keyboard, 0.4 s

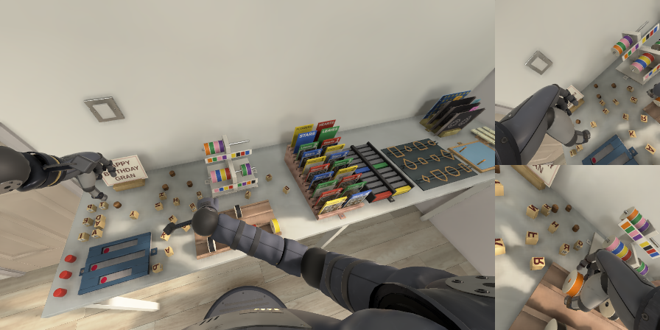R -154 663 291, 0 100 0, -28 0 96, 40, tips 15 9 124, 15 84 126, 6 43 74, -10 40 66, -21 39 60. L -368 400 268, 0 100 0, 13 0 -99, 38, tips 15 -10 124, 15 -83 125, 6 -43 74, -10 -41 66, -22 -40 59. Base. Camera 1506, 0 77 64, 100 0 0

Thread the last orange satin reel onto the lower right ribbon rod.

R> f6 x23 thumb 0 9 0 index 0 -9 0 middle 0 0 -1 ring 0 0 -1 little 0 0 -1
